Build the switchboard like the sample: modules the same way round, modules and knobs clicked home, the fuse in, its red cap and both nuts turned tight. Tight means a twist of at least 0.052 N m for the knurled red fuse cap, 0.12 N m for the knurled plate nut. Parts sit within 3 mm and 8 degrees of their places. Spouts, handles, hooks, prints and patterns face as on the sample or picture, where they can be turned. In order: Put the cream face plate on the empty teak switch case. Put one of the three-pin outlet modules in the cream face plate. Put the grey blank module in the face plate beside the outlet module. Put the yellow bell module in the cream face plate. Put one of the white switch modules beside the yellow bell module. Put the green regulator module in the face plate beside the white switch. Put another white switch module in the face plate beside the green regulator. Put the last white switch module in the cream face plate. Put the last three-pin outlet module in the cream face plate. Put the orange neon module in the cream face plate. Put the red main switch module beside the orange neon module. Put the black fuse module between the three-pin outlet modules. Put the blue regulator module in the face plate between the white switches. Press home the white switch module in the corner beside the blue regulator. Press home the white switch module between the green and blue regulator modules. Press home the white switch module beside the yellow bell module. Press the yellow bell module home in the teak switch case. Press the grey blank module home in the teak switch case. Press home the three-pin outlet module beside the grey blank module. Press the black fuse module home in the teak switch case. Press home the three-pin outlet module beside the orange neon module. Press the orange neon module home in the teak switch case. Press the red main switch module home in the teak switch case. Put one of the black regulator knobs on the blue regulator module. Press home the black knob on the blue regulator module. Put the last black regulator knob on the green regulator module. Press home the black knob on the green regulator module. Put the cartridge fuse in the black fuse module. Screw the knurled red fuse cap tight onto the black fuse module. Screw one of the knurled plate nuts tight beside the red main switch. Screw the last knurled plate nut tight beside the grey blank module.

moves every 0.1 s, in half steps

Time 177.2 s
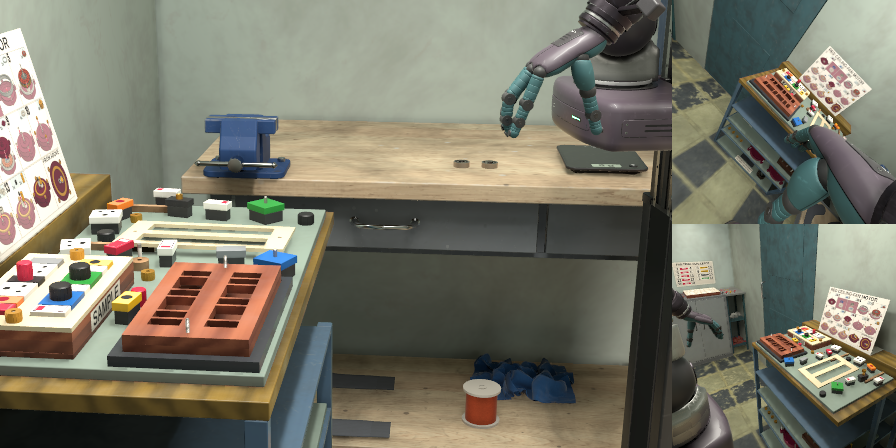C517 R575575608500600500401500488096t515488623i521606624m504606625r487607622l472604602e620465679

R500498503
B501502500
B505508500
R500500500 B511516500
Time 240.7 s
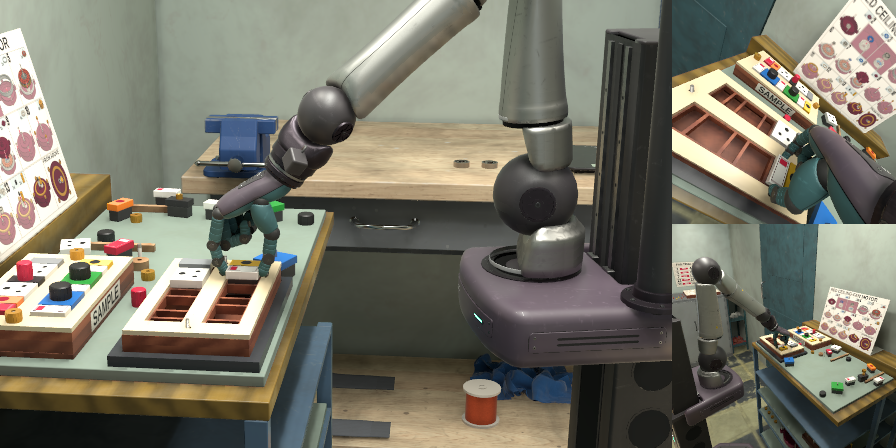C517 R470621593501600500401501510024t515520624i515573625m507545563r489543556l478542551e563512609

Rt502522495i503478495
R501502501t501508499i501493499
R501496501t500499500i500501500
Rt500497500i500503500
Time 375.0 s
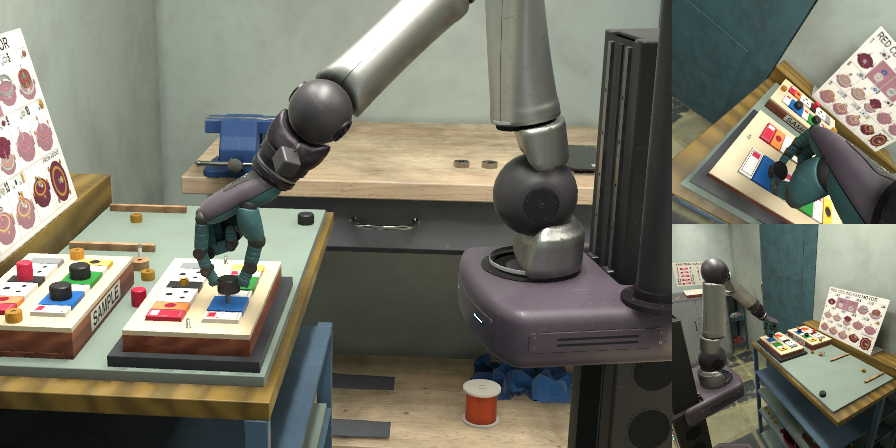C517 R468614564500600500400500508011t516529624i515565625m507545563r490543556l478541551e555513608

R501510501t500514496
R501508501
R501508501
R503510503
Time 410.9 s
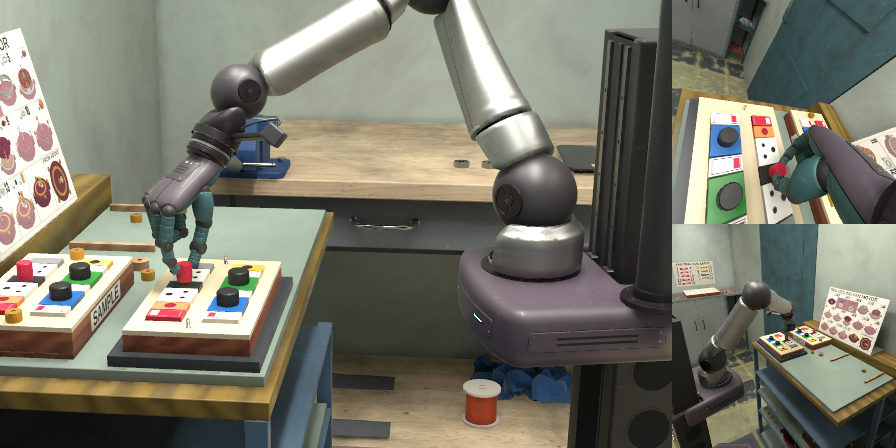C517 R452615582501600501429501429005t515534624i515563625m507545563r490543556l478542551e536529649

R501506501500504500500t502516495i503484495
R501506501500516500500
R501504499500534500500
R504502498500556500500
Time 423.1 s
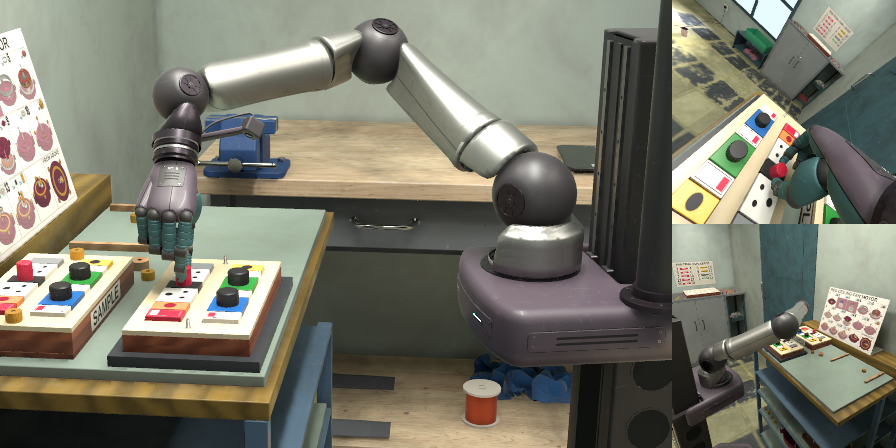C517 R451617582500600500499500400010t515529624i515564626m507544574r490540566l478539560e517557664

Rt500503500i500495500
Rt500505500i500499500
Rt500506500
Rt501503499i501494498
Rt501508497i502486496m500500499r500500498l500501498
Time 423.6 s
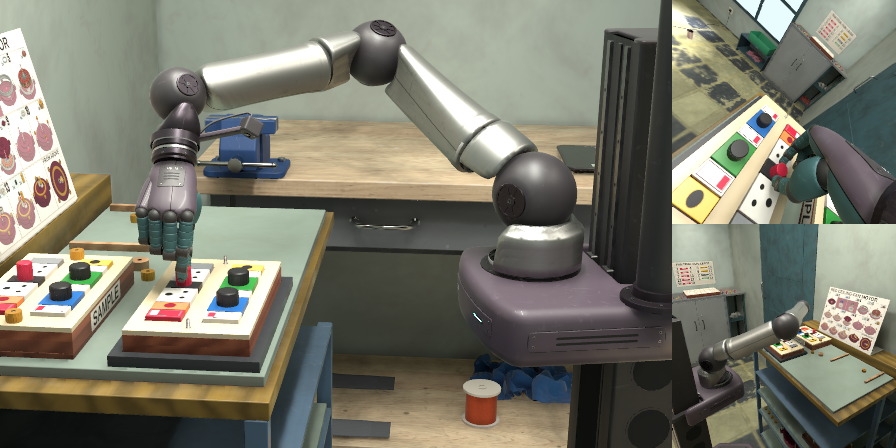C517 R451617582500600500501500400006t515532625i515563626m507544574r490540566l478539560e517558664

Rt501514494i503480493m500500497r500500497l501500497
R501498501500502500500t502517494i504479493l501501497
R501498501500512500500m500500497r500500497l501501497
R501498501500528500500t502517494i503481493m500500497r500500497
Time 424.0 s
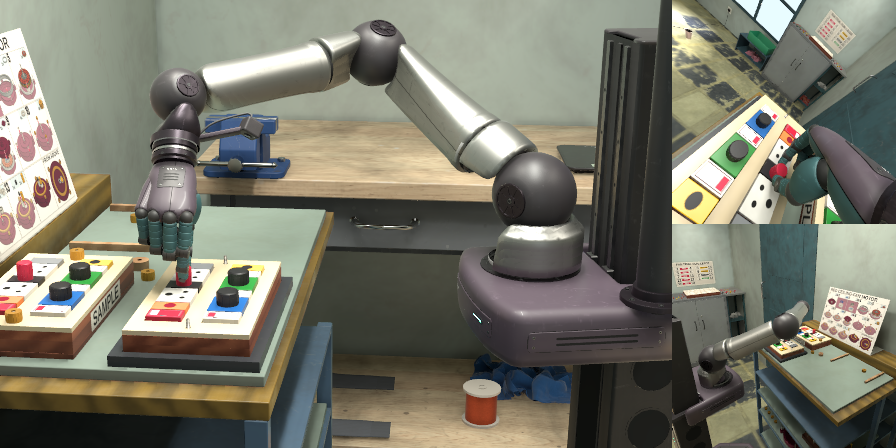C517 R451617582500600500499500400005t515533624i517561626m507544571r490540563l479540556e517558664

R501500501500552500500m500500497l500500498
R501500501501570501500m500500497r500500497l500500498
R501500501501584501500e567408471
R501502501500588500500m500500497r500501497l500501498
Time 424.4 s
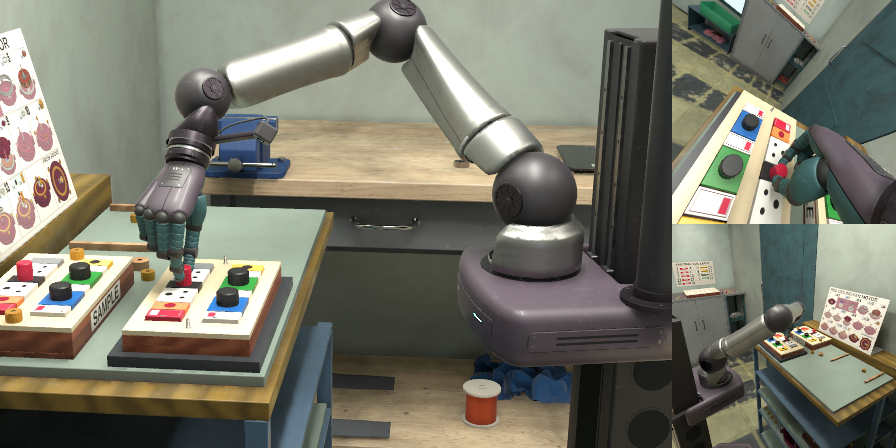C517 R451617582500600500464500407005t515532624i515560625m507544567r490540559l479540554e525547663

R501502501500590500500
R503502500500590500500m500500497r500501498l500501498
R503504500501590501500
R503504500501590501500
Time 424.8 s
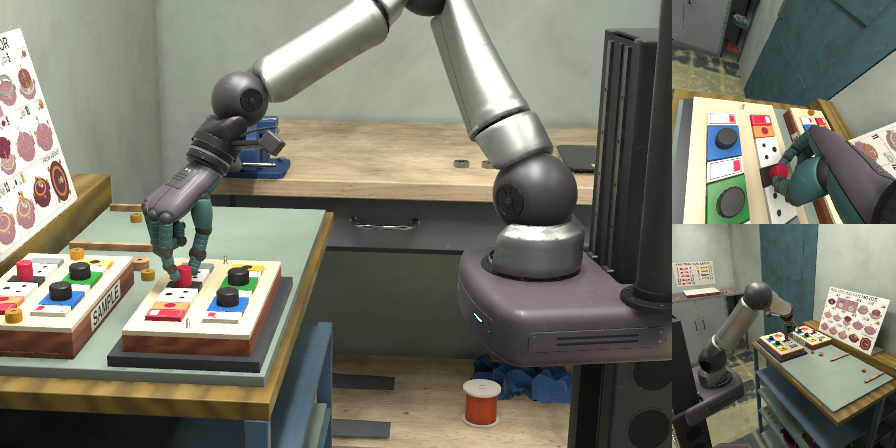C517 R451618582501600500422501437005t515532624i516560625m507544564r490541557l478541551e536527646

R503502503501588501500m500501499r500501499l500501499e554420333
R503500503499586501500
R503500503499584501500e532468375
R503500503499584501500
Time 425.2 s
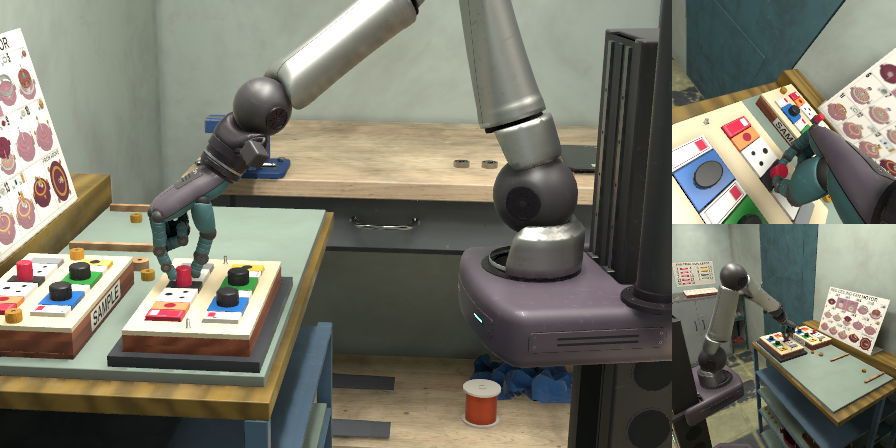C517 R451618582501600500402501482005t514532624i516560625m507545563r490542556l478542551e544516620

R501500501501586501500
R501500501501588501500
R501500501501590501500t504518494i503483494r499501500
R501500501501590501500
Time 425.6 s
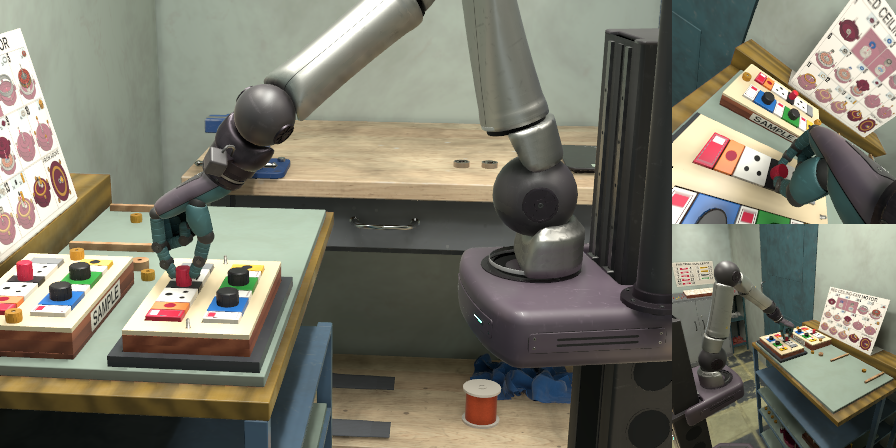C517 R451618582501600499405501532005t513532624i516560625m507545563r490542556l478542551e543516608

R501500501501592501500
R501500501501592501500t507518494
R501500501501590501500
R503500503501590499500
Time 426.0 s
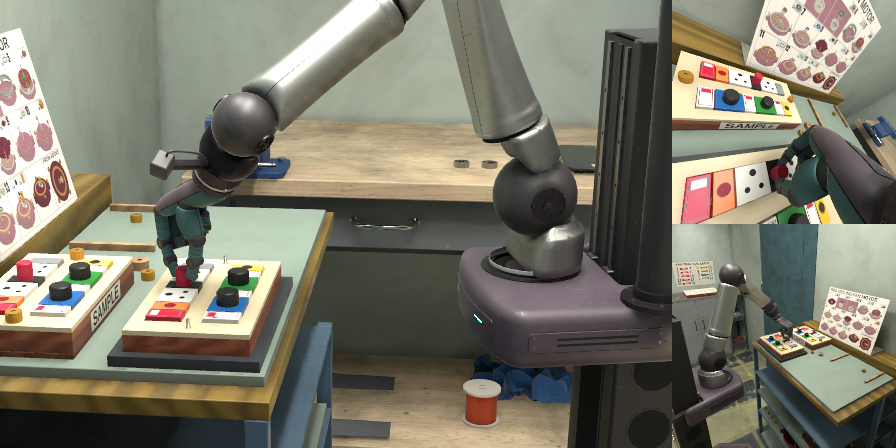C517 R451618582500600500434500575005t509532623i517559625m507545563r490543556l478542551e536519602

R504502501501576499500t513518495
R503498503500474500500
Rt516520494
hold
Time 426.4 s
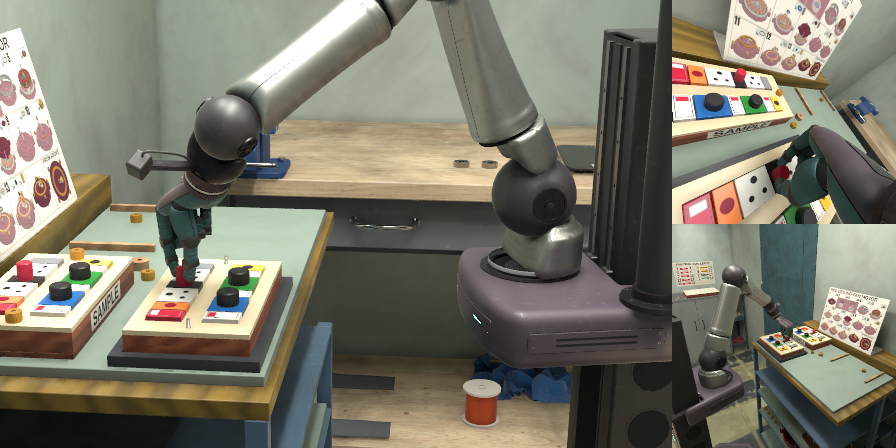C517 R451617582500600500441500580005t511531624i517558625m507545563r490543556l478542551e535519600

hold
hold
R501500501500518500500
R503500503500538500500
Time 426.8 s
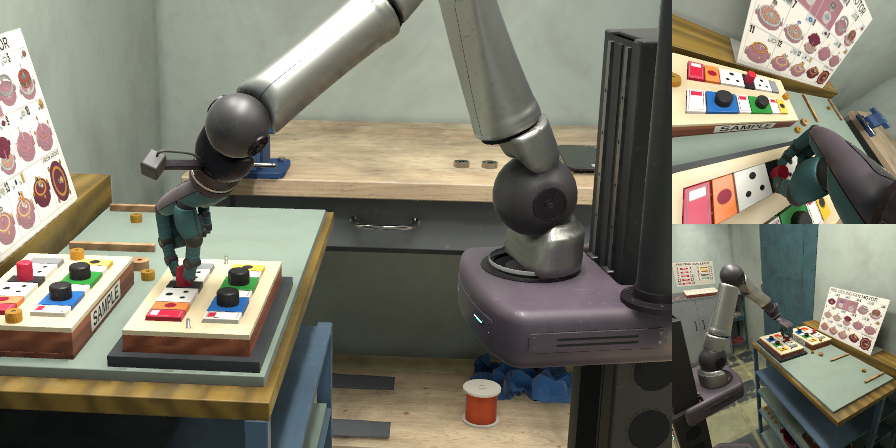C517 R451618582500600500437500578005t513531624i517559625m507545563r490543556l478542551e535519601

R501500501500548500500
R503498503500548500500
R503498503500534500500t513520493i501485494
hold
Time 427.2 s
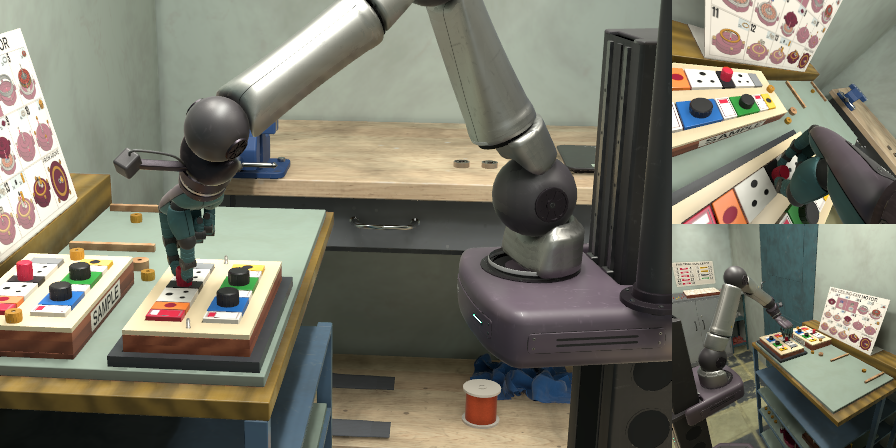C517 R450618582499600500459500591005t511532624i517558625m507545563r490543556l478542551e531522597

hold
hold
hold
hold
R504496501500496500500t507510498i501492498
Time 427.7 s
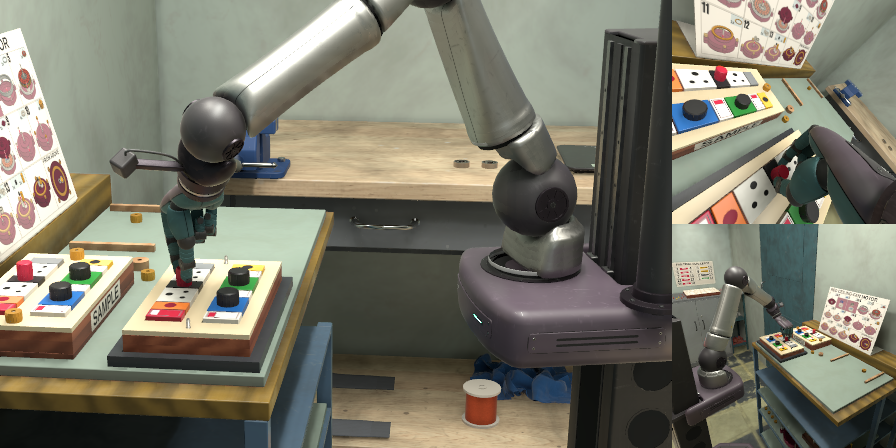C517 R451618582499600500462500592005t512532624i516559625m507545563r490543556l478542551e530522597

R506494503500492500500t501500500i500499500
R506494503499488499500t500498500i500502500
R506496503499486499500t500496500i499504500
R504496501500488500500t501494500i499507499m500500502r500499502l500499501
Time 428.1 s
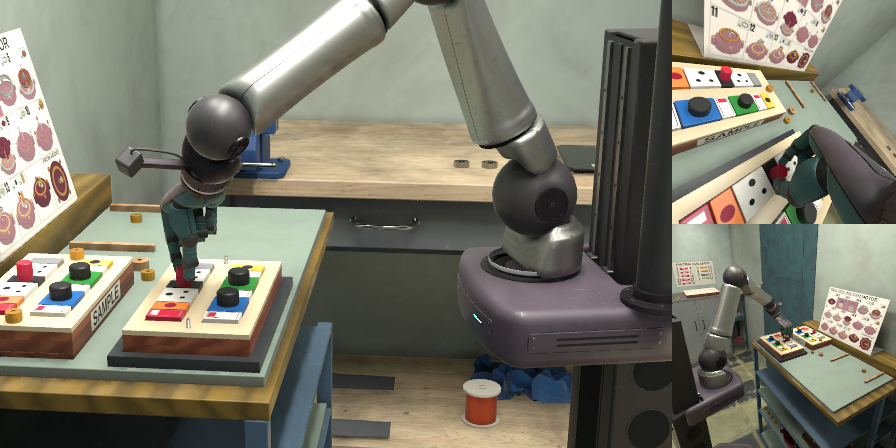C517 R451617582500600500456500590009t512529624i516563626m507545563r490543556l478542551e532521598

R501492501500492500500t502495500i499507499m500501504r500498504l501497503
R500484503500494500500t503498500i500504500m499500505r500499503l500498504
R499476504500494500500m500497506r500499506l501498506
R495468509500482500500m500497505
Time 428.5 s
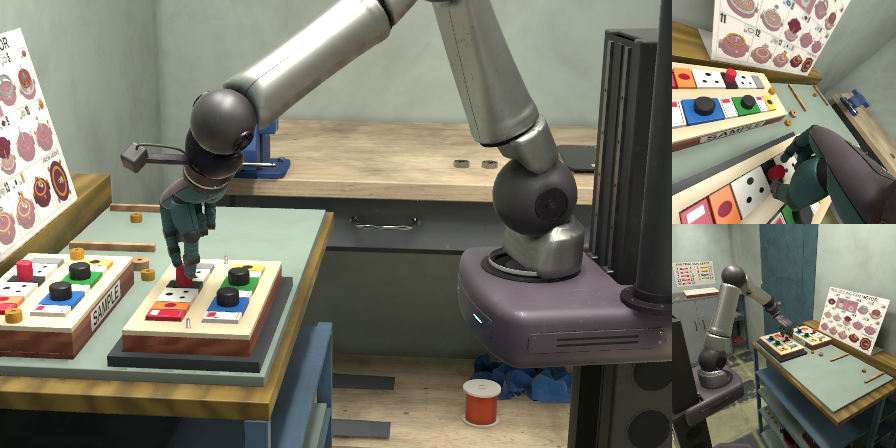C517 R451615582500600500452500588016t514525624i515569625m506544568r490541560l478540555e534520599

R491464513500468500500m500499505r500499505l501500504e525486526
R484474518500450500500r500500502l501500502
R481488521500440500500r500500502l500500502
R483502519500446500500m500501502l500500501
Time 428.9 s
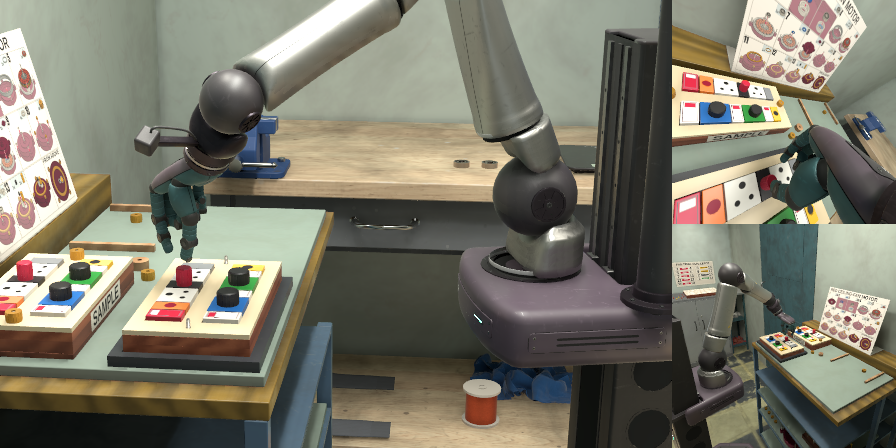C517 R449611584500600500432500573016t515525624i515569626m507543573r490541565l479539559e538518603

R487510515500460500500
R495514509499478501500
R499516504
R500516503
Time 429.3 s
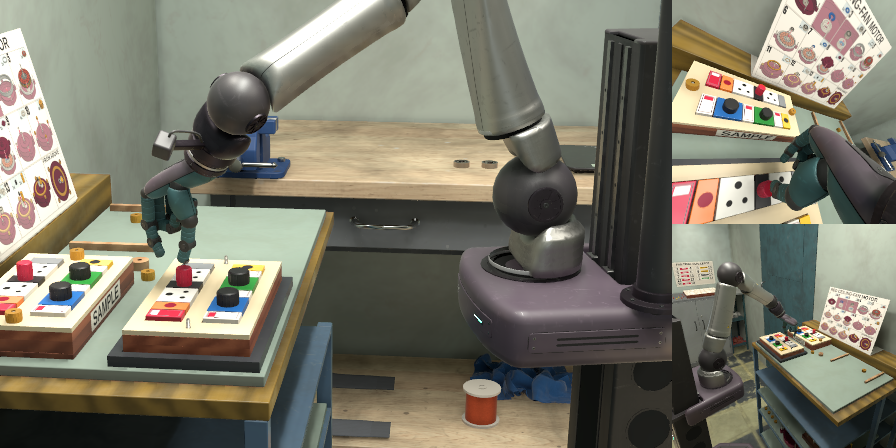C517 R447613586500600500420500560016t515525624i515569626m507544574r490541566l478539560e540517605

R501518501
R503518503500500500500
R503522503
R503526503
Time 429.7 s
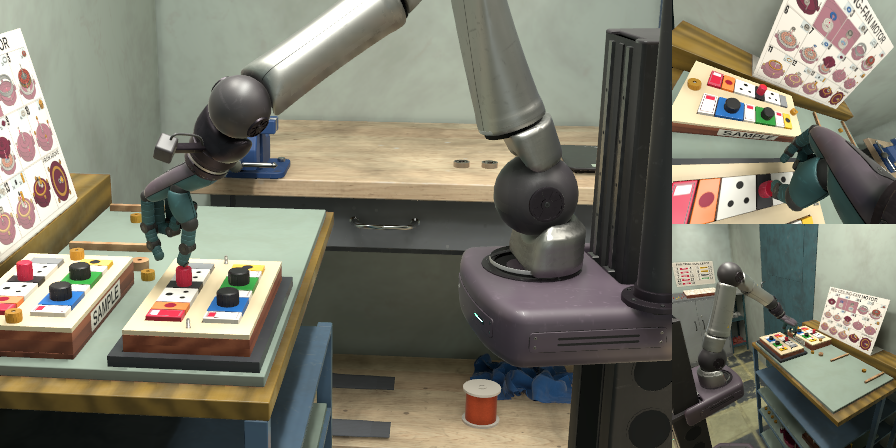C517 R447614586500600499420500560015t514526624i515569626m507544574r490541566l478539560e539517605

Rt501499501
R502526504
hold
Rt502498502
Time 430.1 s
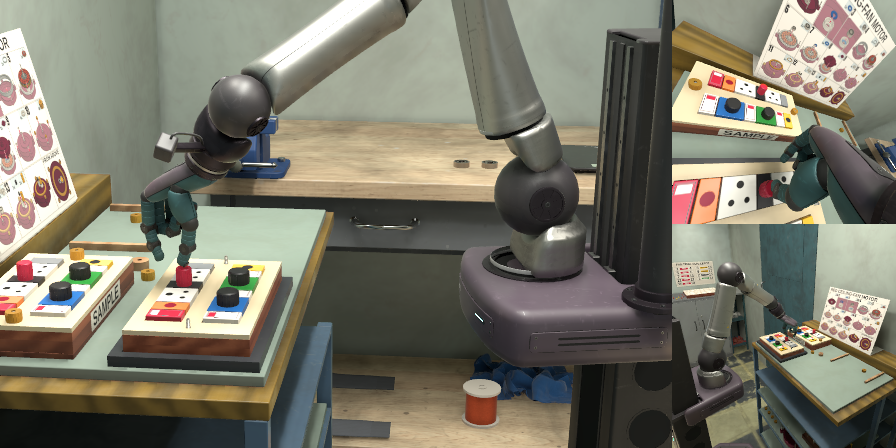C517 R447614585500600498420501559015t514526624i515569626m507544574r490541566l478539560e539517605

hold
hold
R503528503t502498501
R503518503
R503500503
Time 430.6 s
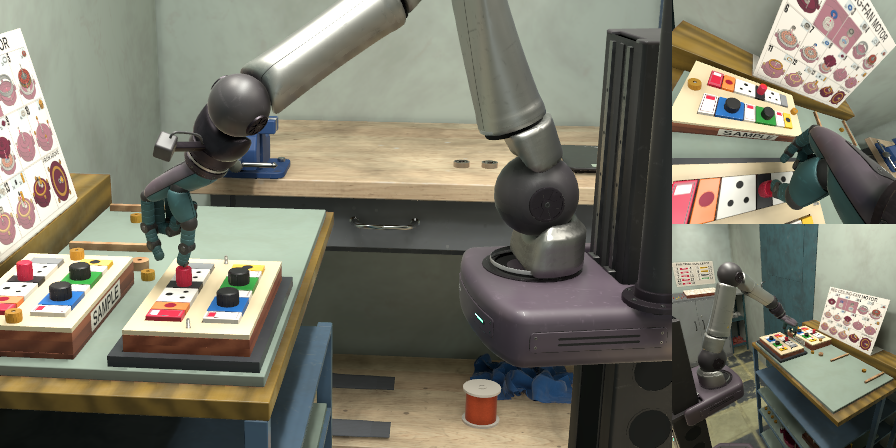C517 R447614586500600498420501560015t515526624i515569626m507544574r490541566l478539560e539517606

R503490503
R501486501t502498501
R503484500
R503486503t499501500
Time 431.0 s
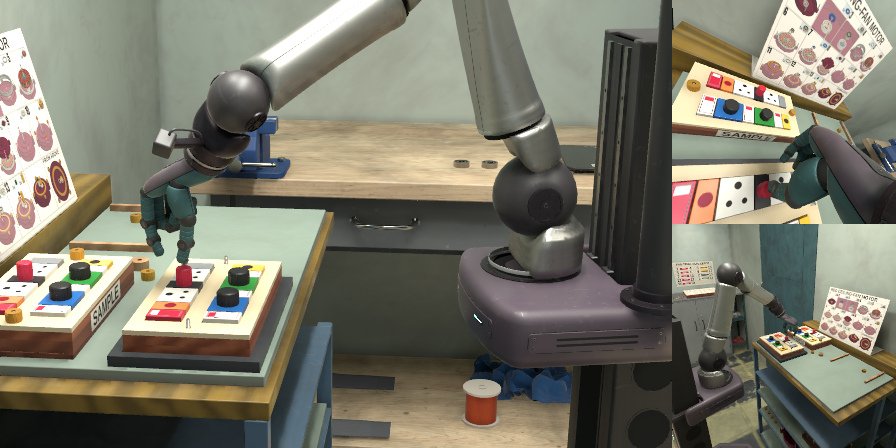C517 R447612586500600500420500560017t517524625i515569626m507544574r490541566l478539560e540517605

R503490503t498501499
hold
R501496501
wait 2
Rt500499500i500502500
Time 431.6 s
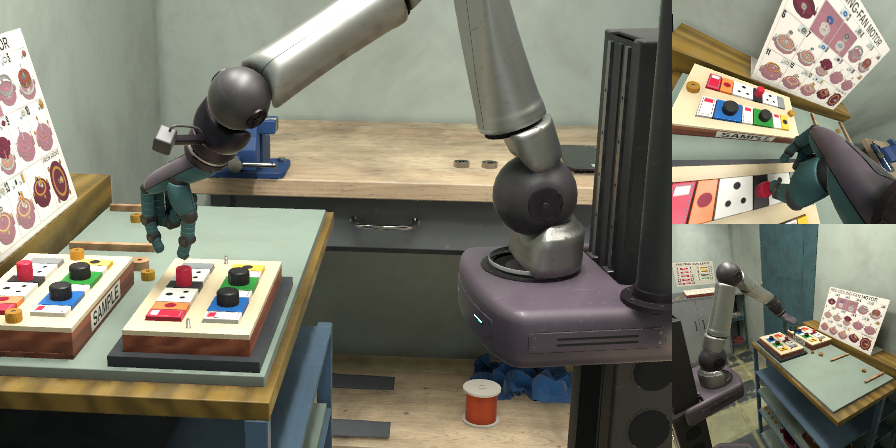C517 R447611586500600500420500560016t515525624i515569626m507544574r490541566l478539560e541517605

Rt500491502i501511502m499501512
Rt500478502i501523502m498510532
Rt500469499i504530499m497536546
Rt500472497i508525497m500553537
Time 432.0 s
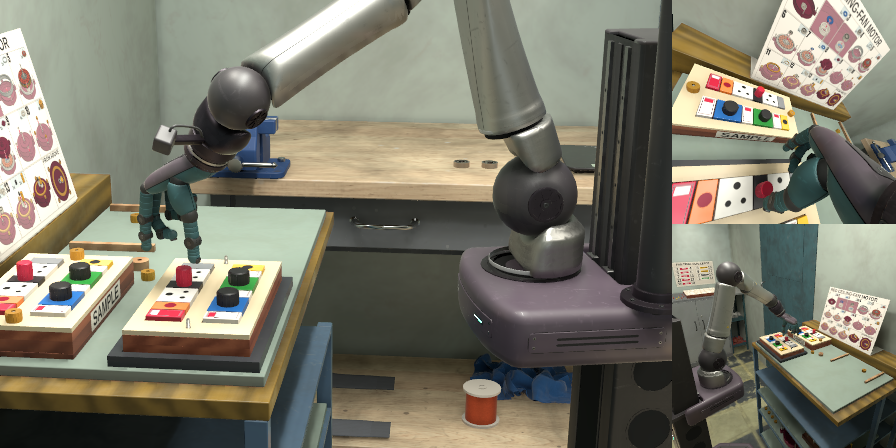C517 R447611586500600500420500560065t515500626i518596627m504564616r490541566l478539560e541517605

Ri507515497m502547518
Rm502531503
hold
hold
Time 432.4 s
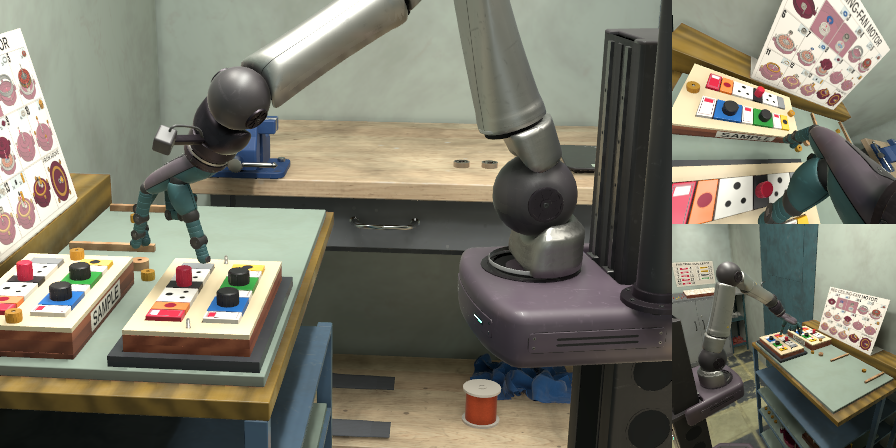C517 R447611586500600500420500560096t515488623i523604625m506605625r490541566l478539560e541517605

hold
R498492511
R493486526500502500500t500510501i500494500m500494500
R481484551500506500500t500516501i500488500m500488500
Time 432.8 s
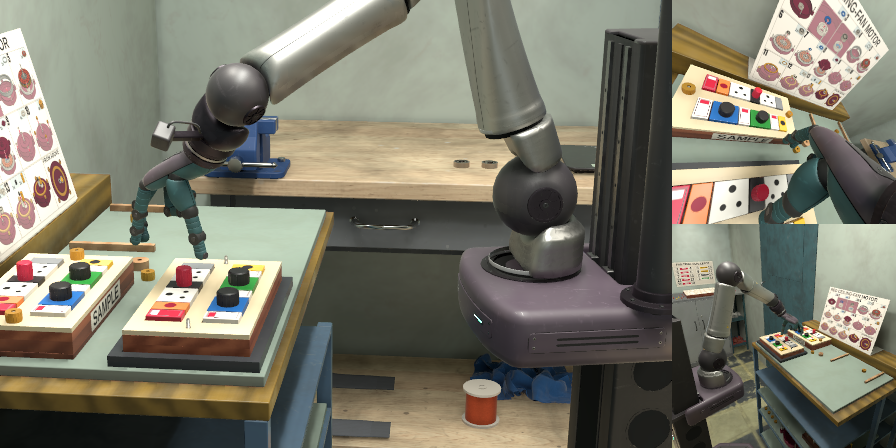C517 R446610588500600500420500560093t515493624i523600626m506602625r490541566l478539560e541516606

R472490572500510500500t500515501i500488500m500488500
R464498594500512500500t500512500i500488500m500488500
R457506607500514500500t500514500i500487500m500488500
R456518611500514500500t500514500i500487500m500488500e465516527
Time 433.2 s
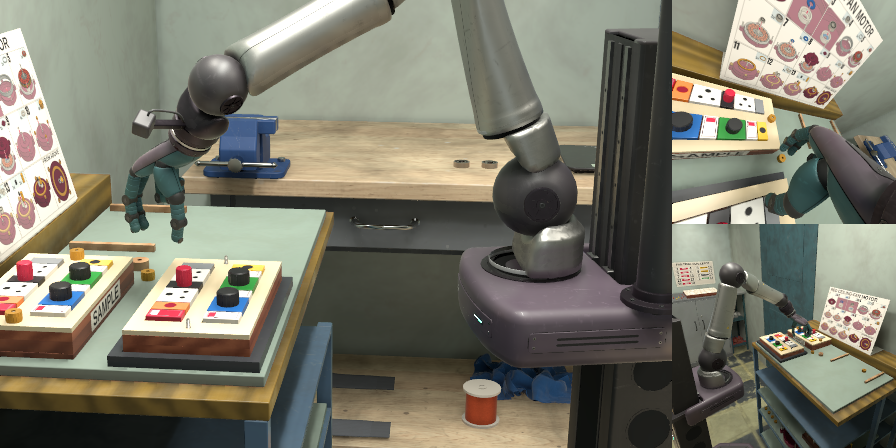C517 R439610603500600500425500566058t515511624i523583625m506586625r490541566l478539560e539517608

R457532607501512501500t500513500i500488500m500488500
R465550590501510501500t500510500i500488500m500488500
R474562571501508501500t500508500i500490500m500488500
R485564543t500502500i500495500m500495500
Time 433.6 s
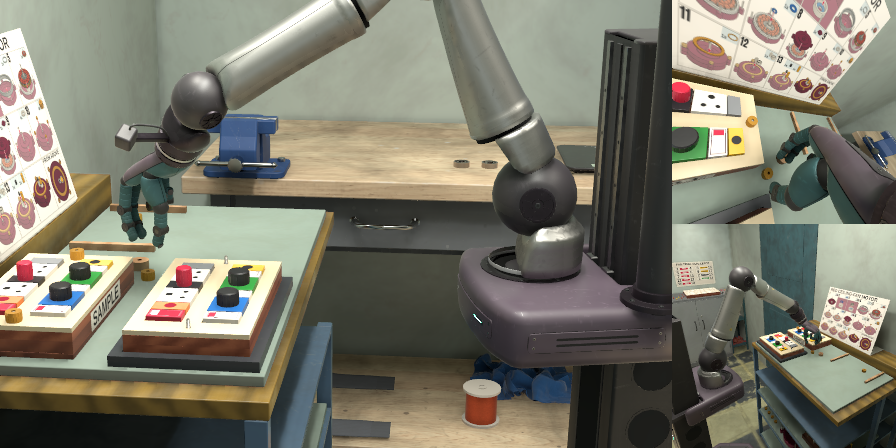C517 R433619618500600500429500570032t515524624i523569625m506571625r490541566l478539560e531521612

R494558522499504501500t500503500i500498500m500495500
R499544507499502501500t500503499i500498499m500498499
R501530501t500502500i500499500m500498500
Rt501506499i500497500m500498500r500500499l501500499
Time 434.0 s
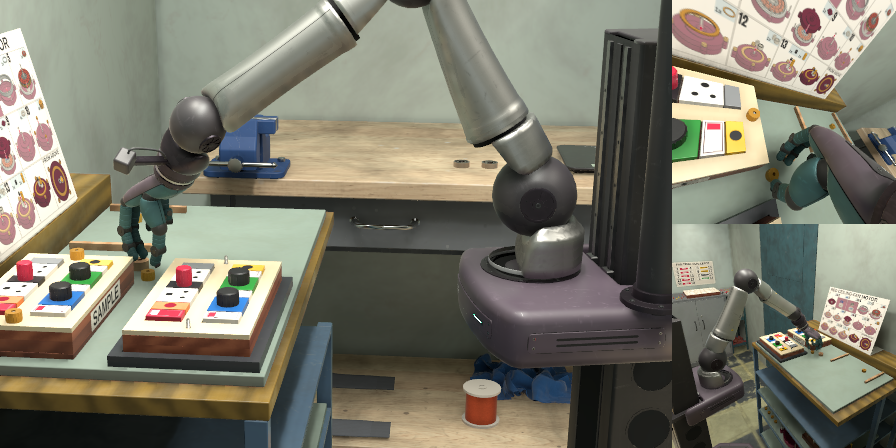C517 R432626620500600500430500571027t515526624i523568625m506569625r490541566l478539559e527523612

R501506501t500499500i500502500m501501500r500499500l501500500
Ri500501500m501500500
Rr500500501
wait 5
R503504500
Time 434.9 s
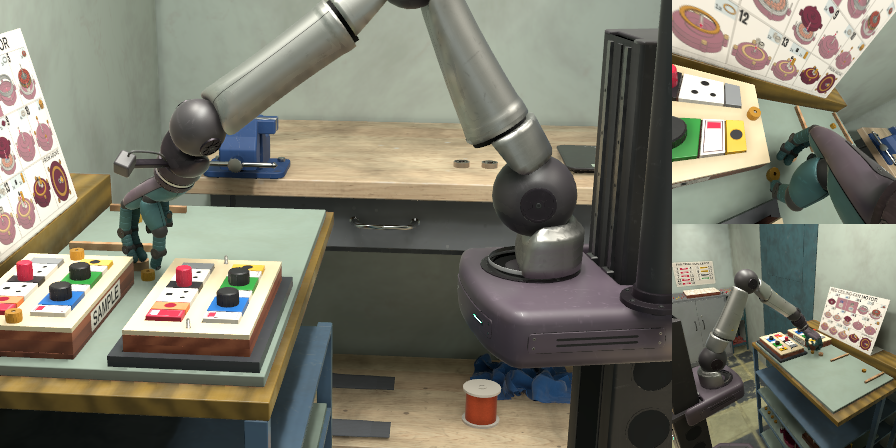C517 R432626620500600500430500571028t515525624i523568625m507569625r490540566l479539560e526524612

R503510500
R503516500
R501518501
R501516501
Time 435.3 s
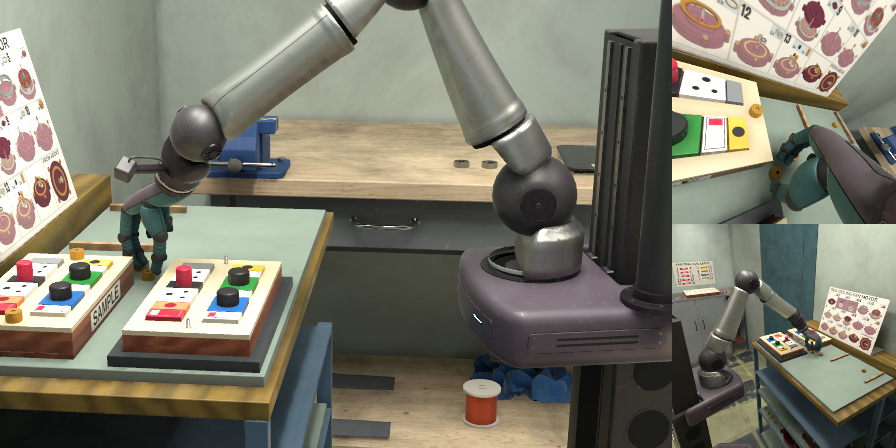C517 R432629619500600500430500571028t515525624i523568625m507569625r490540566l479539560e525524611

R503512503t500504500i500496500m500495500
R503508503
Rt500504500i500496500
R501502501t500503500i500496500m500495500
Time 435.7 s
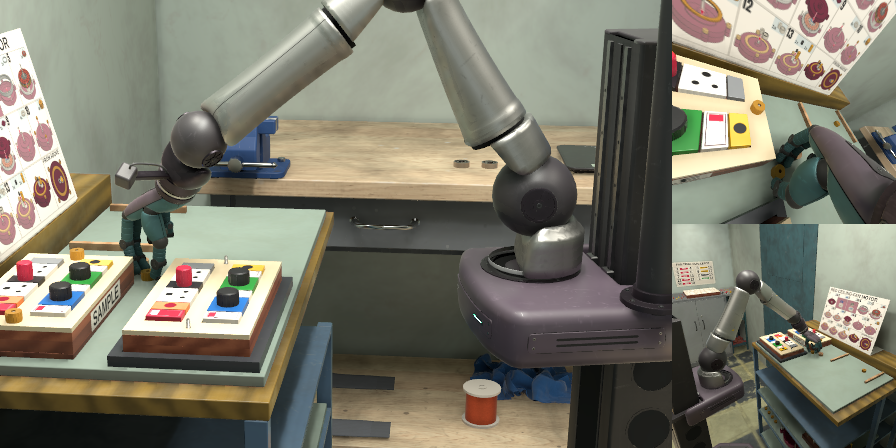C517 R432631620500600500430500571020t515529624i523565625m507564625r490540566l479539560e524525611

Rt500503500i500496500
Rt500503500i500496500m500495500
Rt500503500i500496500m500495500
Rt500499500i500495500m499500500
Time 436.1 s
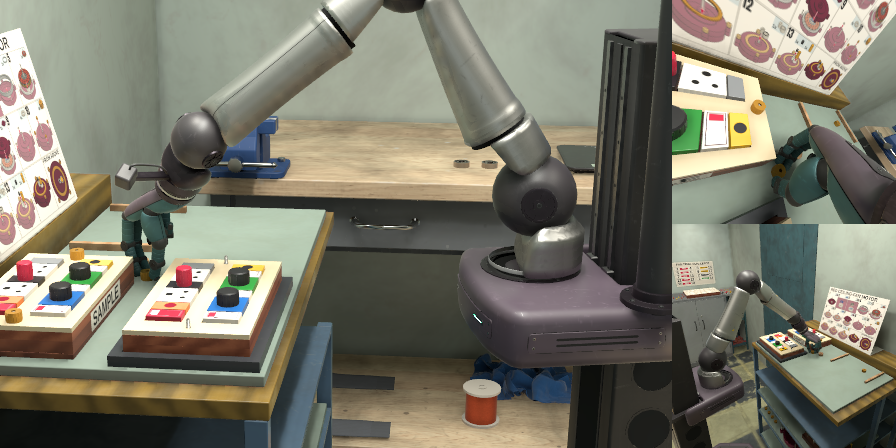C517 R432631620500600500430500571014t515531624i523561625m507559626r490540566l479539560e524525611

Rt500503499i500499499m499499499r500500499
R501494501t501510497i499498499m499497498r500500497l500500498
R501484501t502515496i499496498m500494497l500500497
R503464497500498500500t501511497i499496498m500495498r500500497l501500497
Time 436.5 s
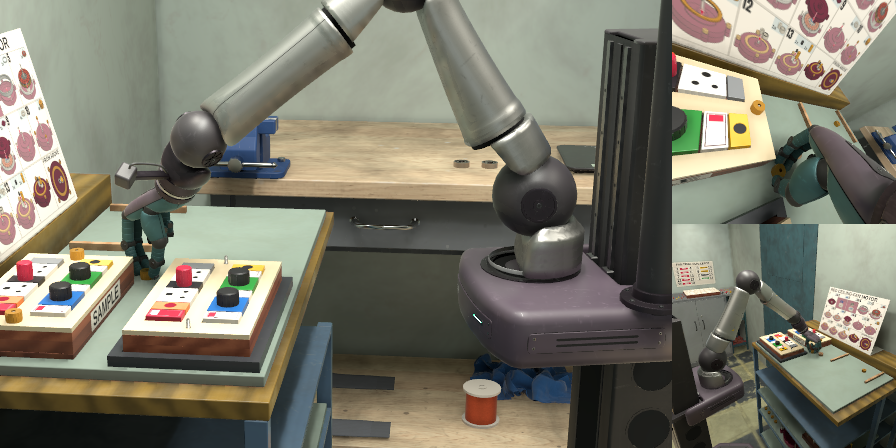C517 R432630620500600500430500571012t515533624i523561625m506559625r490540564l479539558e524525611

R504442493500494500500t501509498i499494498r500500497l501501497
R510422477500484500500r500500497
R517408454500470500500r500500497l500500498
R529412429500456500500t500510497r500500497l500500498
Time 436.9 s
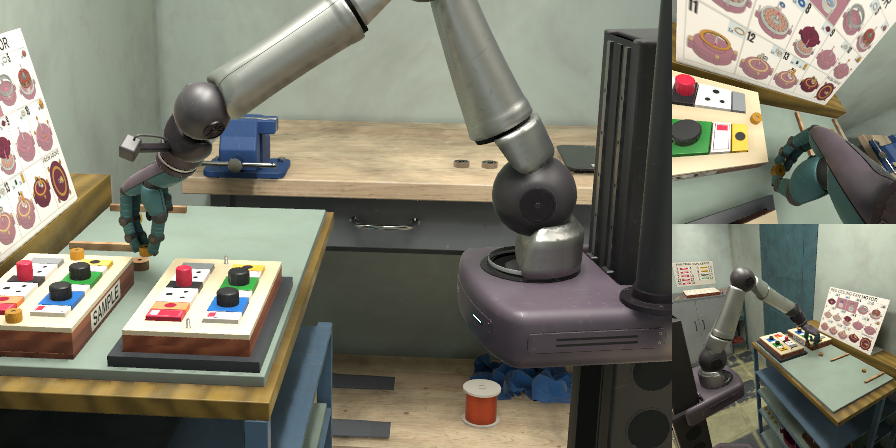C517 R433619616500600500424500565012t515532624i523560625m506558625r490540561l479540555e532521612

R535426408500442500500l500500498
R538450392500430500500m500495498r500501497l500501498e562476512
R541472383500424500500t501511497l500501498e549482515
R544488380500422500500t501513496i499493498m500494498e535488515
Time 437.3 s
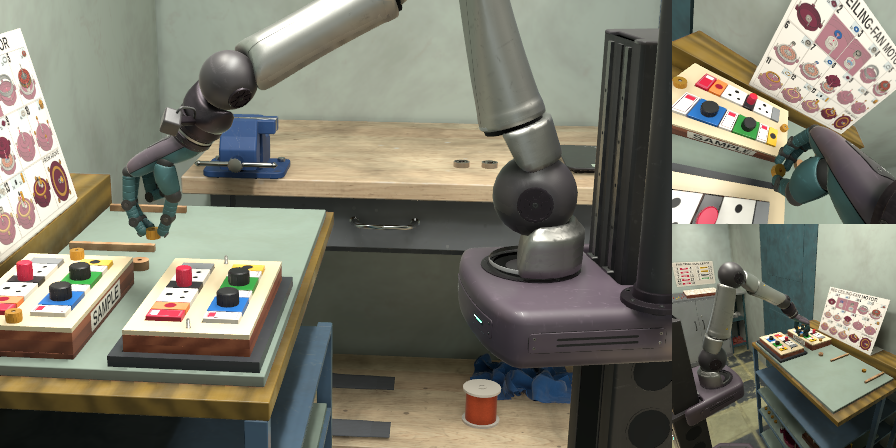C517 R439609599500600500405500532012t515533624i523560625m506558625r490541557l479541552e543516613

R545494379500422500500t501514496i499492498r500501499l500501499
R545498379500422500500
R545498379499422499500r500501499
R543502377497422500500m499493497r499501499
